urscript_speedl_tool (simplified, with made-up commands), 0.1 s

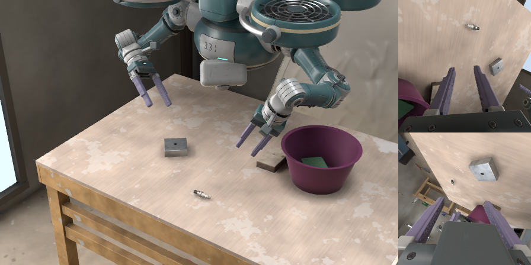R -127 924 1645, 45 59 -67, 57 39 72, 80. L 125 928 1404, -41 87 27, -86 -47 21, 36. Camera 1074, 0 53 85, 100 1 0

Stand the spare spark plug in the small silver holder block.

right: speedl(in_tool([0.000, 0.000, 0.000, 0.00, 0.00, 0.00]), a=5)
right: rq_move(0)
left: speedl(in_tool([0.082, 0.108, 0.140, 0.16, 0.06, -1.60]), a=5)
left: rq_move(140)
